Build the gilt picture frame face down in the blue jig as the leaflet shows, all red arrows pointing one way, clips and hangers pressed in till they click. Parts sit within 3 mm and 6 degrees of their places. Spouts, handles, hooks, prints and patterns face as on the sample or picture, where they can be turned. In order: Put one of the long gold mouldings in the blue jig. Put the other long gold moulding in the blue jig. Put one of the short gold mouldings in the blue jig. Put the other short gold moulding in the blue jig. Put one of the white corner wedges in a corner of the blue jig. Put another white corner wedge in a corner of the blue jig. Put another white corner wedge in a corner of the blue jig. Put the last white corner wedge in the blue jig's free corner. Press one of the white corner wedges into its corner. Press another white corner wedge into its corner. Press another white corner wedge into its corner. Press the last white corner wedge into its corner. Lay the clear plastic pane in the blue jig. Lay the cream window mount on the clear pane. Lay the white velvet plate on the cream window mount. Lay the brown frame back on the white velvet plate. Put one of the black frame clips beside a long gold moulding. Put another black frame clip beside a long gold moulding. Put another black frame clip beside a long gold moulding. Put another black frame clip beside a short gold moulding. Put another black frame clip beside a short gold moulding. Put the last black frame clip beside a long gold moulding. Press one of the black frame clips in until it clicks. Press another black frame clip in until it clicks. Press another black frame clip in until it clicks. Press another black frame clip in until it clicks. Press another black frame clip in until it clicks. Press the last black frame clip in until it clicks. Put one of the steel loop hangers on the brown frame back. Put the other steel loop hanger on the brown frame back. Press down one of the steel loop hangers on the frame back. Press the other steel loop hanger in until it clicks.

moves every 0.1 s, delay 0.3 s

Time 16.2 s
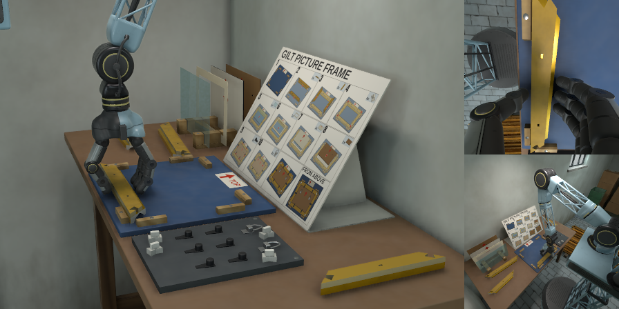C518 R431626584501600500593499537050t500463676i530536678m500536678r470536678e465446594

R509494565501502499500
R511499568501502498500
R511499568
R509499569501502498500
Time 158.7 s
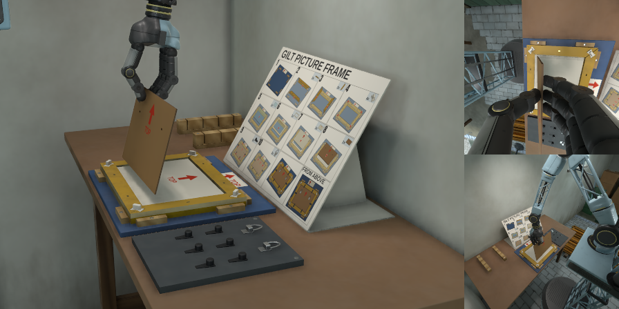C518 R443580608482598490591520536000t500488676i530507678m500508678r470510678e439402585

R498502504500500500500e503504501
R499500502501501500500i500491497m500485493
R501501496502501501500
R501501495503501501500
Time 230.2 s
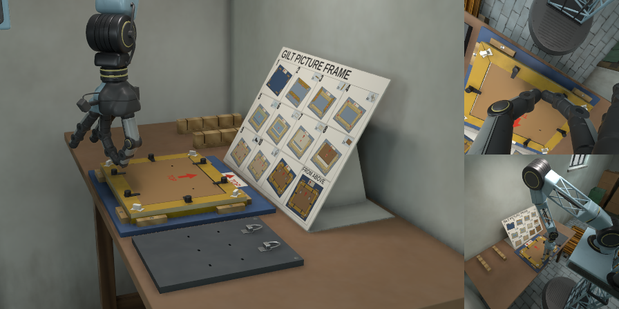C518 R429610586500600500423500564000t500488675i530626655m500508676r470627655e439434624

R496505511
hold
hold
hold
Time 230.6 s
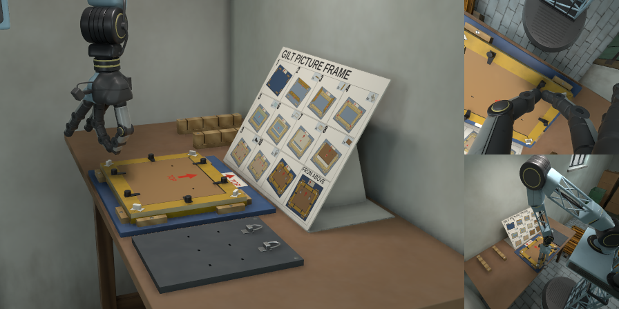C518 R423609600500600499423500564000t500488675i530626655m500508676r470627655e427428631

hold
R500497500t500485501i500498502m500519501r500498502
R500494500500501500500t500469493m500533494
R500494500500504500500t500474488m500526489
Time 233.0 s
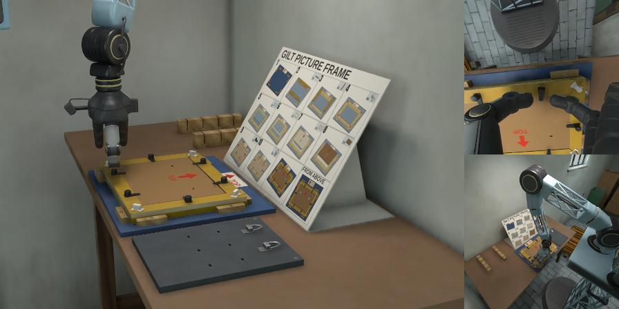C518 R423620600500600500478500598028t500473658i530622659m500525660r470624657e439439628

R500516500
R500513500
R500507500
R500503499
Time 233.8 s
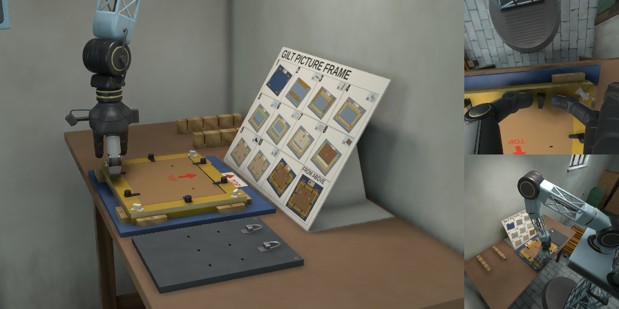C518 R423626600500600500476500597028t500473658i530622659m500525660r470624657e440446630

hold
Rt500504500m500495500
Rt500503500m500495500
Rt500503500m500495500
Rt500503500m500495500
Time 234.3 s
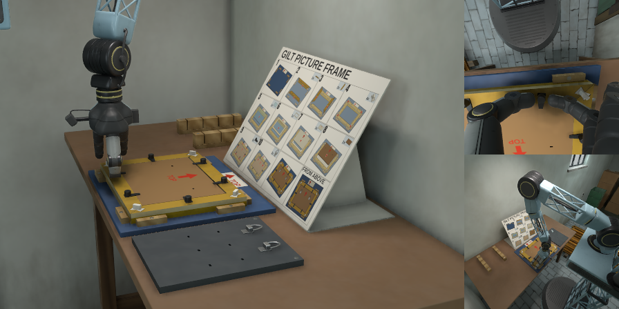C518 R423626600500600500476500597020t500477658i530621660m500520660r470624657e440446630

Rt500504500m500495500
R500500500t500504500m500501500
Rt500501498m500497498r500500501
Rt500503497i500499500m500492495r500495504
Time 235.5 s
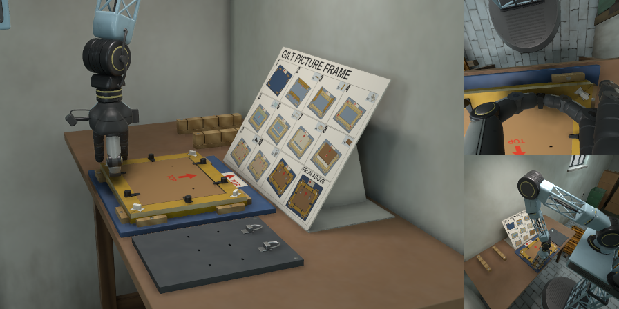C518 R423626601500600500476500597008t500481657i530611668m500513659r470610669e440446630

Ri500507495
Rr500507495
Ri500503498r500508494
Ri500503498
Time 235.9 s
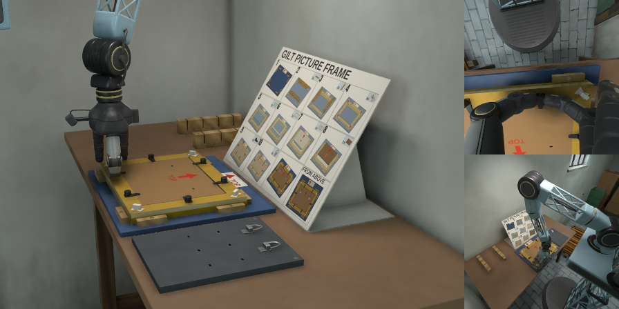C518 R423626600500600500476500597008t500481657i530613667m500513660r470611668e440446630

hold
hold
hold
hold
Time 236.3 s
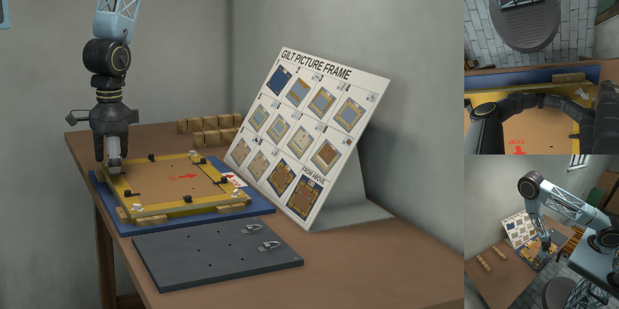C518 R423626600500600500476500597008t500481657i530614666m500513660r470619662e440446630

R500500500500492501500e501500499
R500500500500486501500
R500500500501488500500
hold
hold
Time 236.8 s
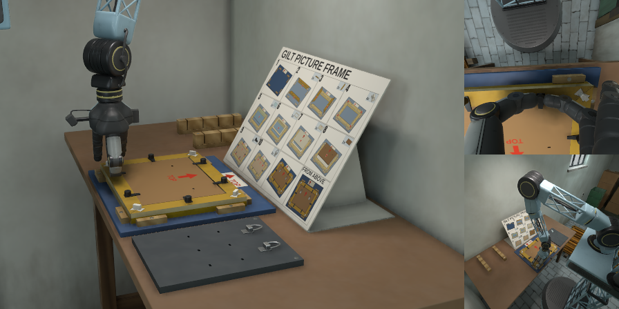C518 R423626600499600500470500595008t500481657i530615665m500513660r470620661e440446630

hold
R500499500t500504498i500501499m500493497r500499501
Rt500499500i500501500m500499500r500501500
R500499500m500501500
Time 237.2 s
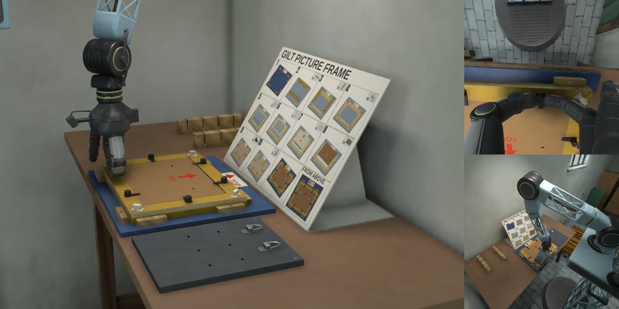C518 R423626600499600500463499593008t500482657i530615665m500513660r470620661e439447631

hold
Rt500499499m500501499
Ri500501499
Rt500495500i500502498m500505499
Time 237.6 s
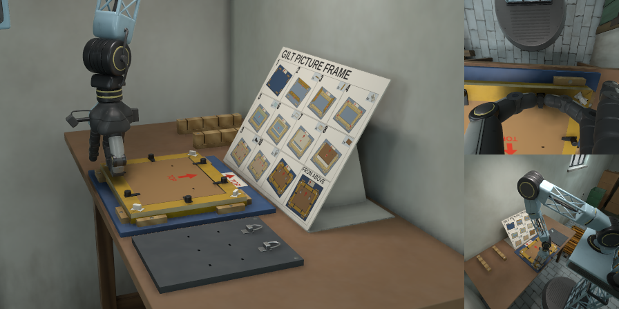C518 R423626600499600500463499593011t500480658i530615665m500515660r470620661e439446631

R500498500t500491501i500506495m500511500r500503497
R500491500t500493501i500506496m500509501r500504496
R500484500t500497501m500505501r500505496
R500481499i500505496
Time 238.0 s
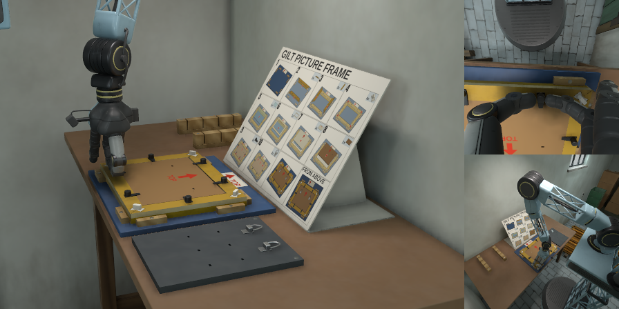C518 R423626600499600500463499593017t500477657i530612668m500518659r470620662e439446631

R500482499t500501500i500508493
R500489500r500502498
hold
R500500500
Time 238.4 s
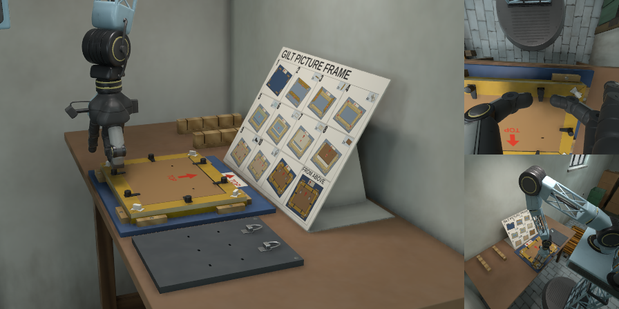C518 R423620600499600500463499593029t500473658i530619662m500525660r470623658e438440629

Ri500501499
hold
hold
Rt500507505i500502498m500495502r500502498
Rt500506507
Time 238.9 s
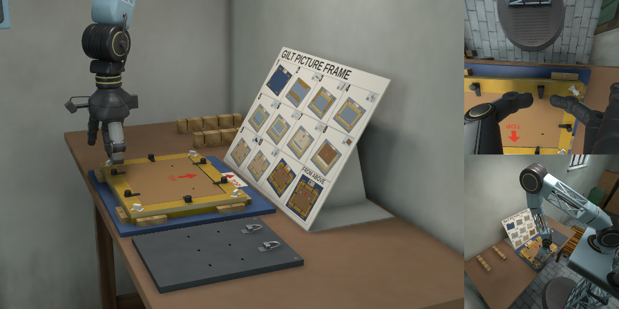C518 R423618600499600500463499593028t500473658i530624657m500525660r470624657e437437628

Rt500506507m500495502
Rt500509504m500495502
Rt500511501m500495502
Rt500512500m500495502
Rt500513498m500495501
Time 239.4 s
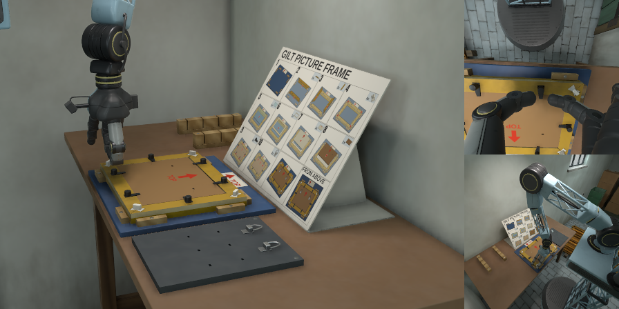C518 R423618600499600500463499593019t500478664i530626655m500520662r470626655e437437628

Rt500511498m500495501
Rt500507499m500494501
Rt500504500m500494501
Rt500503500m500494501
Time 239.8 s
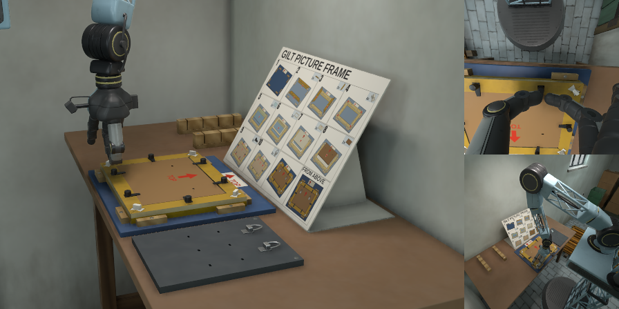C518 R423618600499600500463499593000t500491666i530626655m500515665r470626655e437437628

Rt500503500m500494501
Rm500494501
R500497500m500494501
R500493500t500503500m500494501
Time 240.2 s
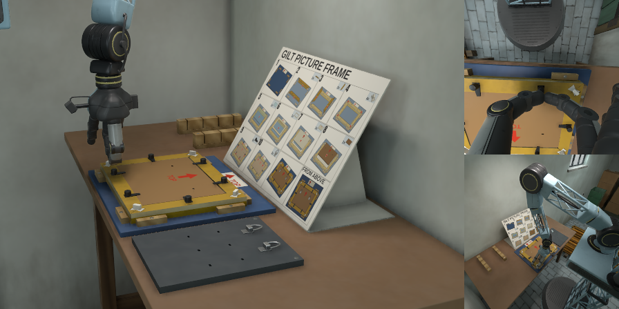C518 R423618600499600500463499593000t500494667i530626655m500513669r470626655e437437628

R500489500t500501501m500494501
R500486499t500499503m500494501
R499483499t500498504m500494501
R500481499499500500500t500498503
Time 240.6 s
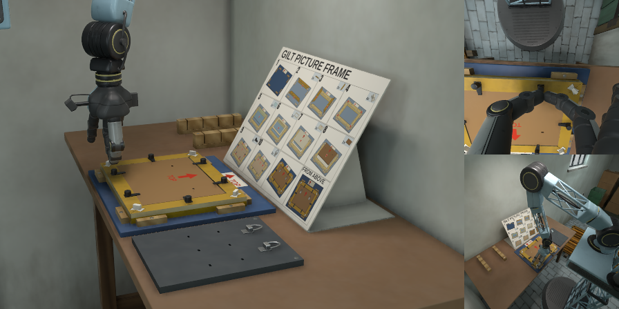C518 R423616601499600500463499593000t500493670i530626655m500512673r470626655e437436628

R500484499m500495500
R500489499t500499501
R500497500
R501503501
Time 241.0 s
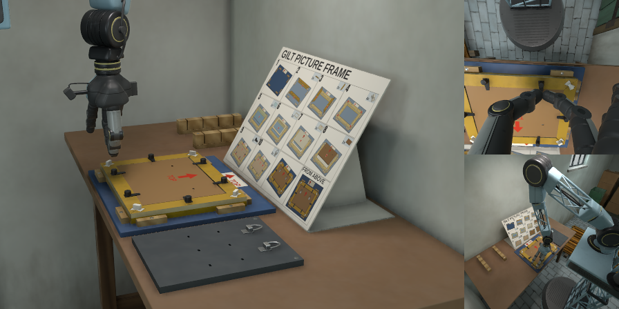C518 R423609600500600500463500593000t500490674i530626655m500510676r470626655e434428625

R500504500
hold
hold
R500500500
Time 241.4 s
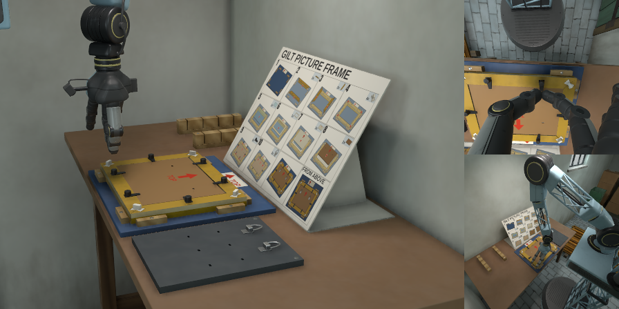C518 R423609600499600500463500593000t500489675i530626655m500510677r470626655e433426624

R500502500
R500512500
R500523500
R500527500
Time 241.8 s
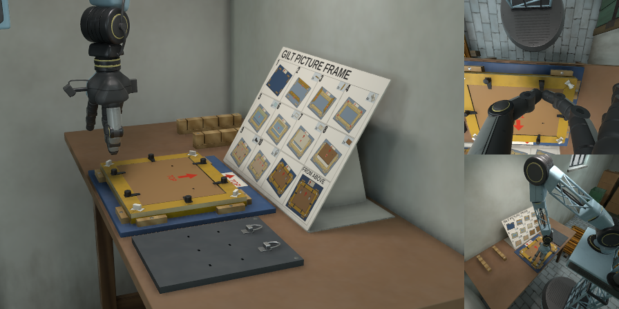C518 R423609600499600500463500593000t500489675i530626655m500510677r470626655e434426624

R501522500
R500514499
R500508499
R500507500
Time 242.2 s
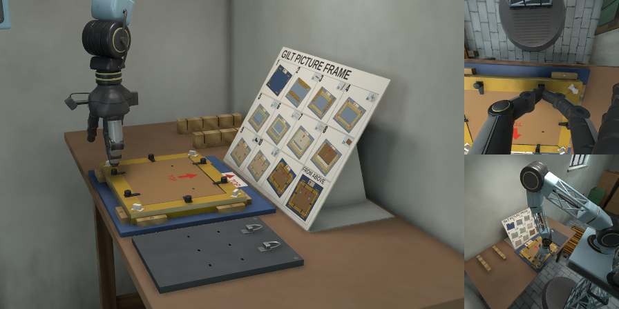C518 R423617600499600499463500593000t500489675i530626655m500510677r470626655e436435628

R500510500m500493498
R500513499m500492498
R501515498t500502500m500494501
R501515498t500503500m500494501
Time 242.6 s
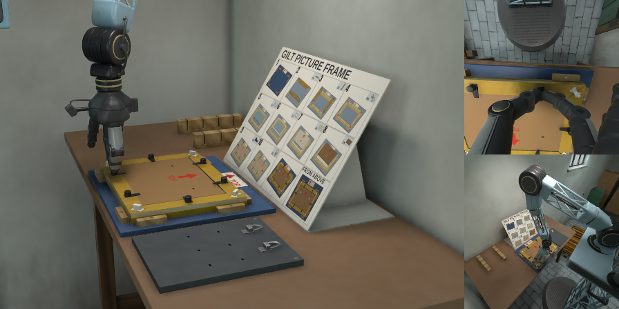C518 R423620600499600500463500593000t500488675i530626655m500509675r470626655e437439629

Rt500505500m500494501
Rt500507499
Rt500508499
R501513498t500509499
R501505498
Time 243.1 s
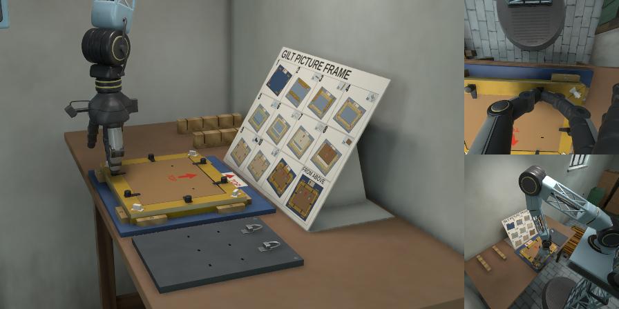C518 R423621601500600500463500593000t500488675i530626655m500508674r470626655e437440630

R502495501
R508486513t500499498m500496500
R516479526t500499498
R524481539
R530489546m500498499
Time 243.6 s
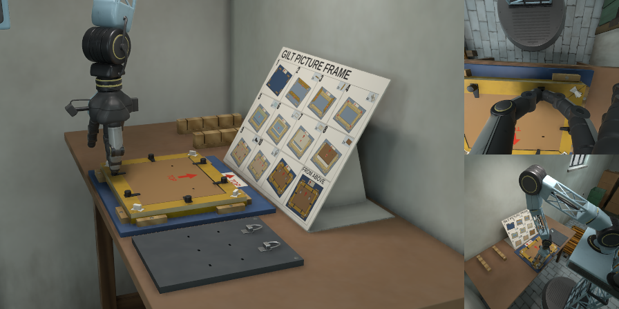C518 R423619600499600500463500593000t500490677i530626655m500509677r470626655e437439629

R532494548
R529495545
R520500533
R513506520
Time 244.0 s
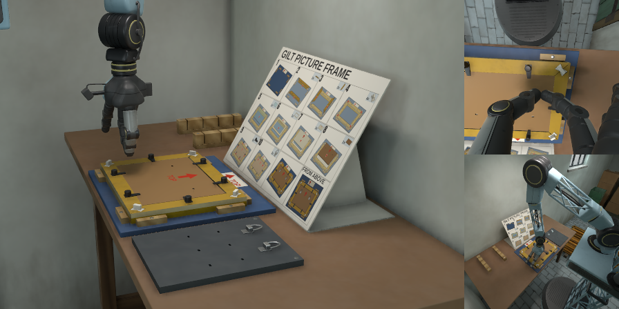C518 R432613614500600500463500593000t500487676i530626655m500508676r470626655e434428625

R506507509
hold
hold
hold
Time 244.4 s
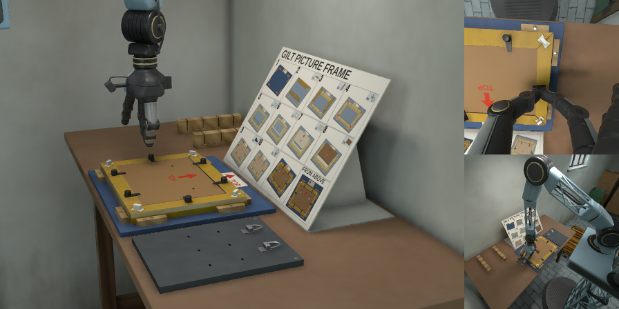C518 R441613629499600499463501593000t500487676i530626655m500508676r470626655e435428624

hold
hold
R500507500
R501513500
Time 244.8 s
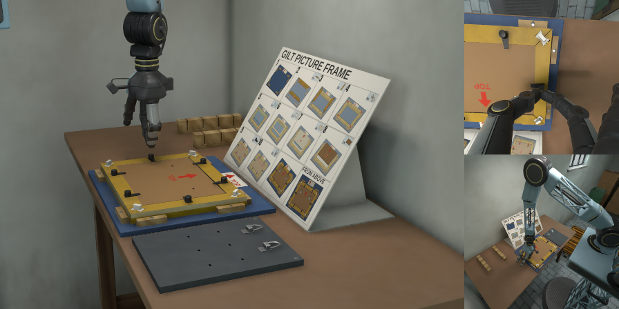C518 R441614630499600499463500593000t500487676i530626655m500508676r470626655e435429624

R501515500
R501512500
R500508499
R500506500
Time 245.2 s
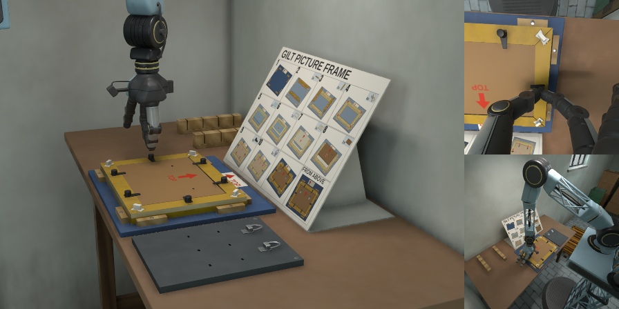C518 R441616630499600500463500593000t500487676i530626655m500508676r470626655e436431625

R500507500
R500511500m500498499
R500513499m500498500
R500515499m500498501
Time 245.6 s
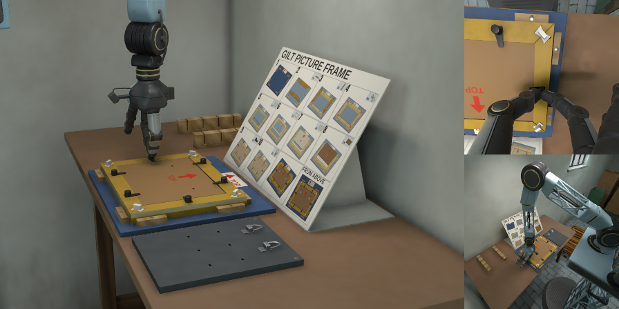C518 R442620630499600500463500593000t500487676i530626655m500507675r470626655e437435627

R500515498t500505499m500494501
R500514498t500508499m500494501
Rt500511498
Rt500513497
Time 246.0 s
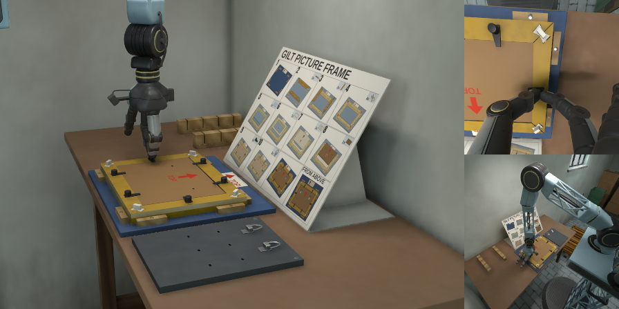C518 R441621630500600500463500593000t500486675i530626655m500506672r470626655e437436627

R500513499t500514496
R500505499t500515495
R502495498
R515486495
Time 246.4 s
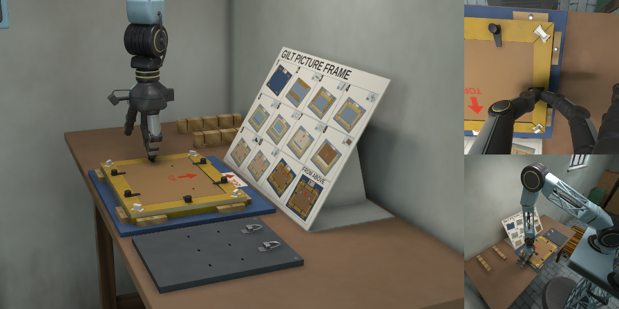C518 R442621630500600500463500593000t500488676i530626655m500507673r470626655e437436628

R531479492t500499499m500498500
R546481487m500497499
R554489485
R556494485
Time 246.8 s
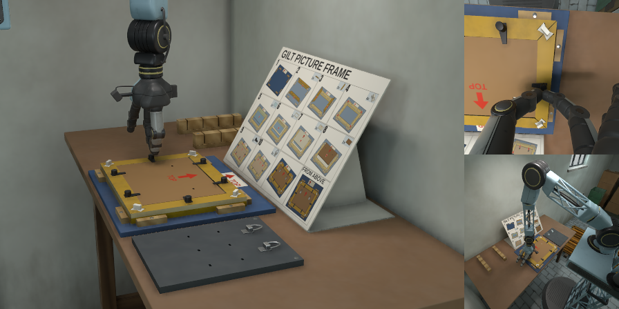C518 R445617629500600499463500593000t500491676i530626655m500509676r470626655e438433625

R552495486
R538500489
R523506493
R510507498
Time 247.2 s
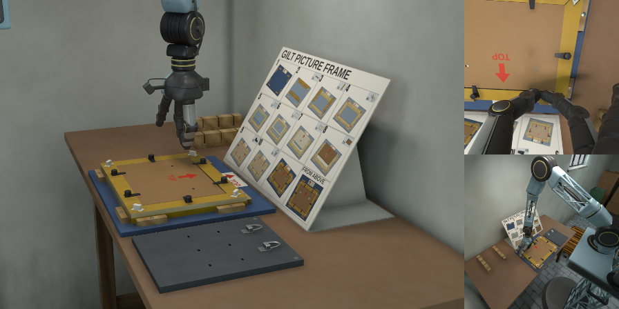C518 R467612623499600499463500593000t500487676i530626655m500508676r470626655e449430608

hold
hold
R500500499
hold
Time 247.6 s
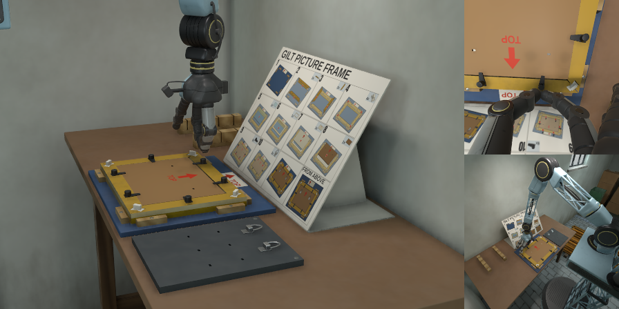C518 R476614621499600500463500593000t500487676i530626655m500508676r470626655e456433599

hold
R499498500t500472497i500498502m500535497r500498502
R499497500t500471489m500532492
R500495500t500479484i500499501m500522487
